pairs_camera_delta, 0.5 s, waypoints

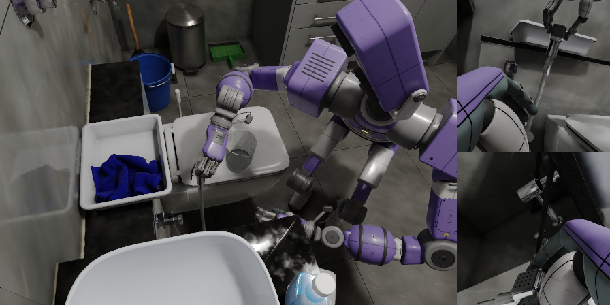R -69 51 948, -43 67 60, -1 66 -75, 30, tips 15 24 124, 21 68 125, 4 69 125, -12 69 121. L 132 199 1068, -56 -23 80, 81 6 59, 58, tips 15 -10 125, 21 -84 125, 4 -84 126, -12 -84 122. Camera 1466, 4 -58 -81

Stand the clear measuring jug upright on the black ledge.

R: position x=+7 y=+39 z=-38 rotation rx=+2.5 ry=+15.3 rz=+12.8 grip=-15 thumb thumb_x=+3 thumb_y=+39 thumb_z=-16 index index_x=-1 index_y=-22 index_z=-8 middle middle_x=+0 middle_y=-11 middle_z=-4 ring ring_x=+0 ring_y=-5 ring_z=-1 | L: position x=+1 y=+8 z=-5 rotation rx=+0.3 ry=+0.0 rz=-1.0 grip=+1 thumb thumb_x=+0 thumb_y=+0 thumb_z=-1 index index_x=+0 index_y=+1 index_z=+0 middle middle_x=+0 middle_y=+0 middle_z=+0 ring ring_x=+0 ring_y=+1 ring_z=+0
